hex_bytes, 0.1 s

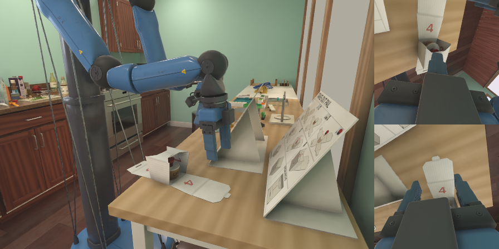R 84 236 573, 11 99 0, -57 6 -82, 71. L 37 196 719, -32 82 -48, -46 -57 -68, 0. Base. Camera 376, 0 27 96, 100 2 0

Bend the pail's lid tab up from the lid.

8A87E08077B57998033FF800800800800800800F41800800800
